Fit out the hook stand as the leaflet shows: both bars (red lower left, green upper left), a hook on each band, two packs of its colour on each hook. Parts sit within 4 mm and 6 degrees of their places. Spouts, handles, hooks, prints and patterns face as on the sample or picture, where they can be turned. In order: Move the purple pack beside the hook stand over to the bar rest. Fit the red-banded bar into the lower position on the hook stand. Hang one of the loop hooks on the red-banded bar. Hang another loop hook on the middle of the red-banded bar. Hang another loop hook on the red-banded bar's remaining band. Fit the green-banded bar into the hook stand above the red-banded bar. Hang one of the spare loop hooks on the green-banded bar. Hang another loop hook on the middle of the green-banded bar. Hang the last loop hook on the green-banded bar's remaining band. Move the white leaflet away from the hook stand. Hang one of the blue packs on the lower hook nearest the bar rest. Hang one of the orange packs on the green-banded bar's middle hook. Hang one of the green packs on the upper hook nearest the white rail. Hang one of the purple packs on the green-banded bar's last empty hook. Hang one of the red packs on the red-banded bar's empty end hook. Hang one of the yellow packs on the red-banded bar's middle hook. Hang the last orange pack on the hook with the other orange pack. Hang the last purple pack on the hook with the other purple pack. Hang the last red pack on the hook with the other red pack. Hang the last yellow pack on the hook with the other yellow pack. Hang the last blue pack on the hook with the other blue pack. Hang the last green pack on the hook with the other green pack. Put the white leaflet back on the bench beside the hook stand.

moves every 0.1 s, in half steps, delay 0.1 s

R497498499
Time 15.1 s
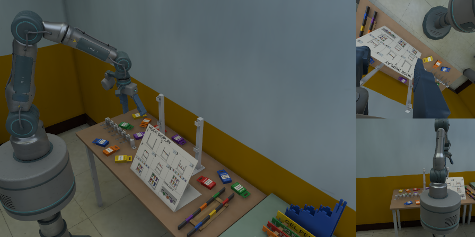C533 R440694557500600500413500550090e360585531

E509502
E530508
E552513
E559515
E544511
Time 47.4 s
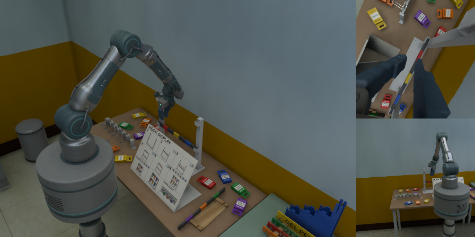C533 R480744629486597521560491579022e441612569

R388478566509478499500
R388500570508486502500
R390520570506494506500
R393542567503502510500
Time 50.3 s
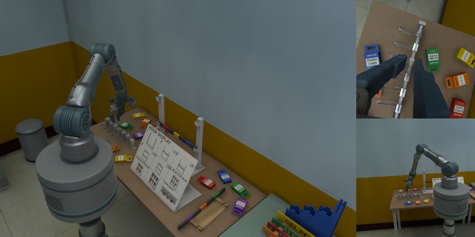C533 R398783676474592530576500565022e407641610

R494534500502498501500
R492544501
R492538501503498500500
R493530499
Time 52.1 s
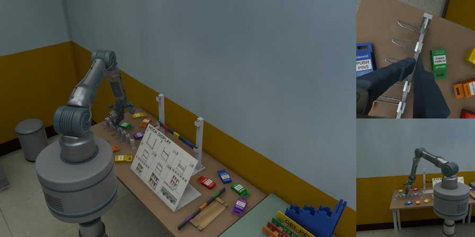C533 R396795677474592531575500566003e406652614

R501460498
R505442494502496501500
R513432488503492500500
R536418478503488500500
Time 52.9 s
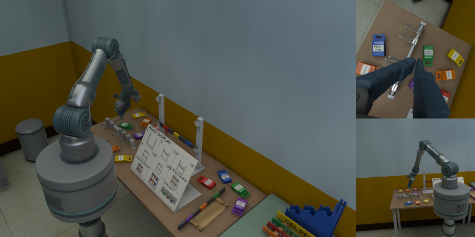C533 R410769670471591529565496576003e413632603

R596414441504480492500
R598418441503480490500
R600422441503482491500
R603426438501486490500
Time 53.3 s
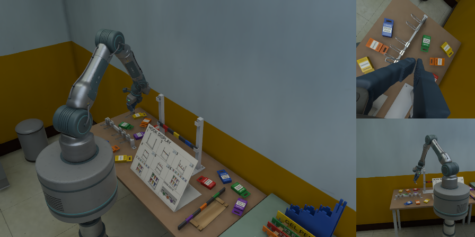C533 R430751659472592528553490584002e422618590

R603430434501492490500
R602442431499498494500
R600456432496506497500
R598480437495516503500
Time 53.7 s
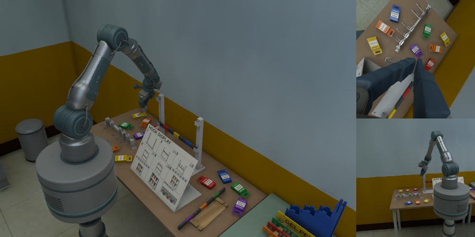C533 R451738645475593528549487586002e428609576

R593504445494522505500
R587532459494528510500
R585552477493532512500
R575570495495532511500
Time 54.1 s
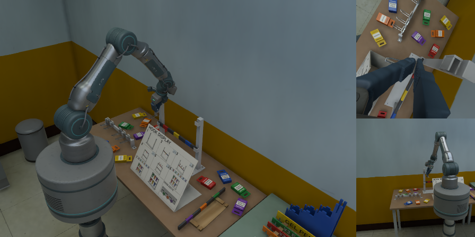C533 R471741636474592528563494577002e439611570

R562576508496526508500
R538566511500518506500
R516546509500510503500
R502522504500506500500
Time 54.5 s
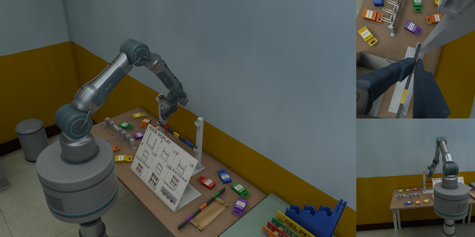C533 R482756637473591531575500566002e451625574

hold
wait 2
R498498499
hold
hold
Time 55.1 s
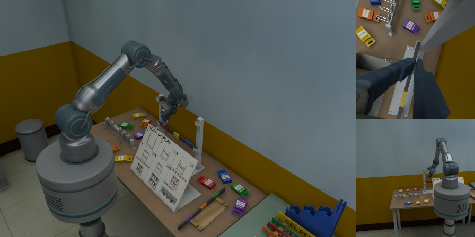C533 R483758637474591531576500565002e452628575

R494496500
hold
hold
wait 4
R497500500501500498500
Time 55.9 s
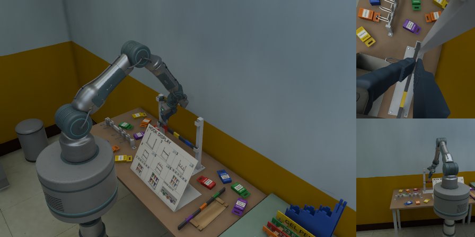C533 R482758638474591531576500565002e452628575

R497504500504498498500
R496506499504498498500
R497504497
R498504499501500498500
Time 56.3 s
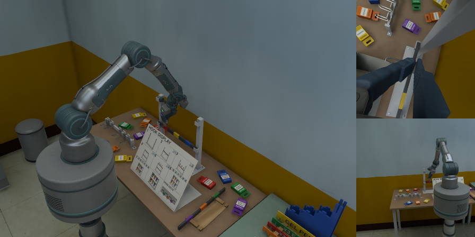C533 R482759638474591532576498565002e453628575

R498506499
R497510500
R496510499
R496508499
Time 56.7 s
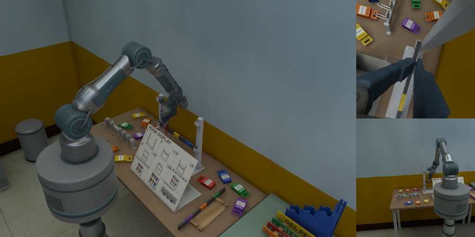C533 R482761638474591533576498565002e453629575

R497508497
R498510499
R497510500
R497508500
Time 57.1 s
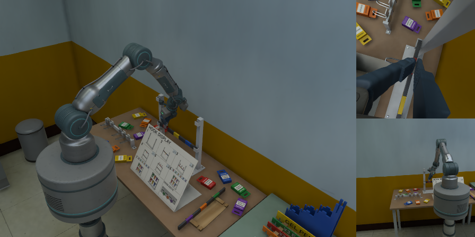C533 R482764638474591533576498565002e454631576

R497508500
R498508499
R498506499
R498498499
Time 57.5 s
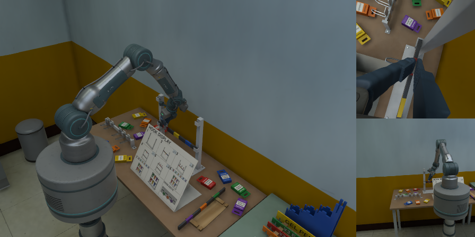C533 R482765638475591533576498565002e454632577

hold
hold
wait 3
R497498497500500500510
hold
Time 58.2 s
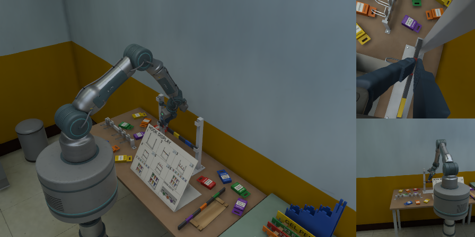C533 R482765638474591533576498565002e455632577

hold
R497496500
hold
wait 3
R500478497
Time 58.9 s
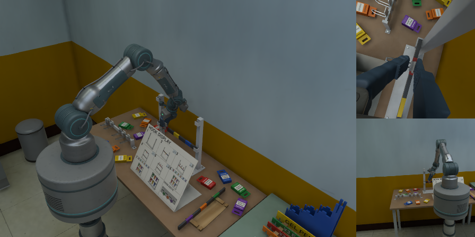C533 R482765638474591533576498565016e455632577

R504456495
R501436490497498497500
R489428485494494495500
R462416485489486491500
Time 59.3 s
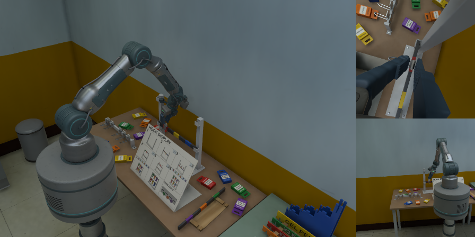C533 R483758637475591532575498566016e453627574

R437410486484480488500
R416418498481478485500
R408434511480476483503
R406462531484478482500
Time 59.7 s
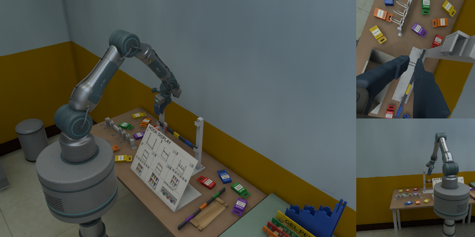C533 R473741635480596521567498574016e439612572

R406488546487482485504
R403518554487490487500
R398542556486498491500
R395562556488504494500
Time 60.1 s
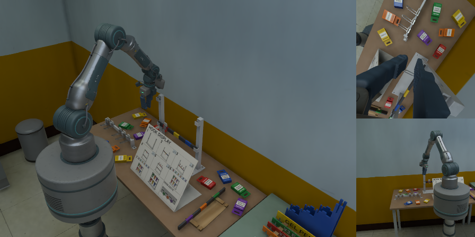C533 R453738643489599508557499582020e424609578

R398572553491510494500
R402580549494514495500
R405584547494516495503
R404588543496518495500
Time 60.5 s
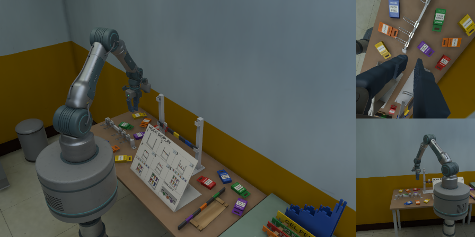C533 R432753655495600501562503578020e414618593

R409590541500520494500
R419592536502518496500
R433588529501516496500
R456570516503512497500
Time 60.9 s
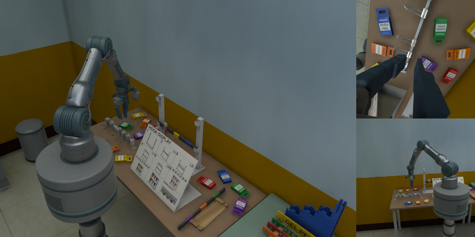C533 R413772664499600499572502570023e404633606

R478546507504508498500
R494522500
hold
hold
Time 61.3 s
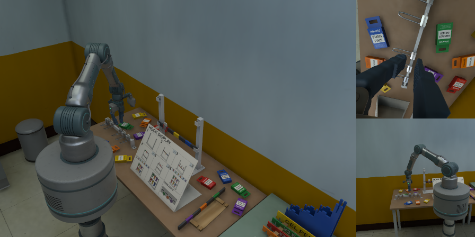C533 R406784667500600500576500565023e400642611

hold
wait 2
R503496497
hold
R503496497
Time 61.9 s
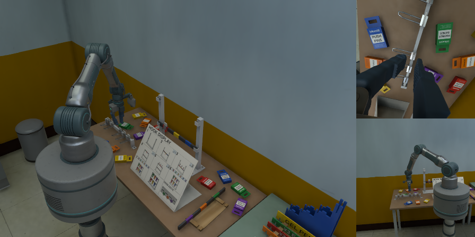C533 R407784667500600500576500565023e400642611

hold
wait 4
R500518494
R498538493
R498548493502502501500
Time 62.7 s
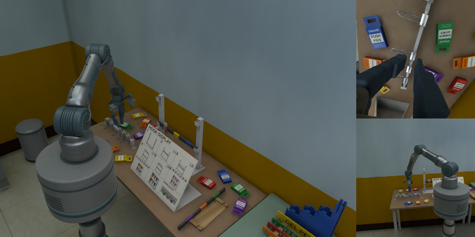C533 R407786666500600500576500565023e400642611

R497542495
R498534493
R497528495
R500514497
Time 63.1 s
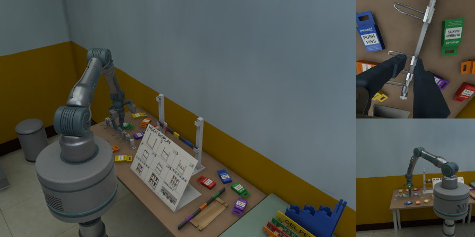C533 R406795665500600501577500564023e400649614

R500504497
hold
R500496497500500500477
hold
hold
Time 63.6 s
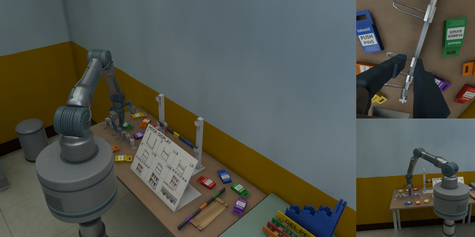C533 R406797665500600501577500564023e400651615

hold
hold
hold
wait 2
R501480496
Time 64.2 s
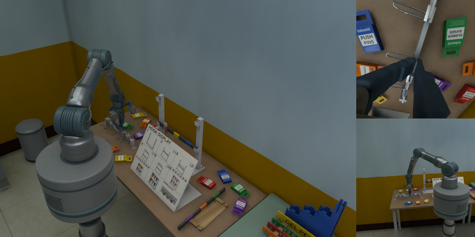C533 R406797665500600501577500564002e400651615

R503460497
R507440495501498498500
R515428492500494500500
R538414483498492499500
